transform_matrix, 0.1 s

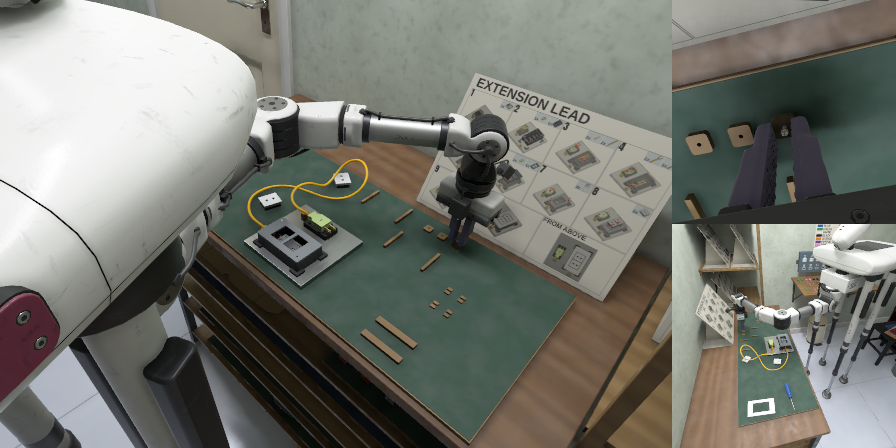R 704 -344 35, 0 1 -100, -38 -92 -1, 12. Base. Camera -12 -348 636, 71 26 -65, 37 -93 2
matrix: 0.923 -0.384 0.002 0.704 -0.384 -0.923 0.015 -0.344 -0.004 -0.015 -1.000 0.035; gripper: 0.012
base: 0.000 0.000 0.000

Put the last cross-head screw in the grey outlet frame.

matrix: 0.923 -0.384 0.003 0.704 -0.384 -0.923 0.015 -0.344 -0.003 -0.015 -1.000 0.032
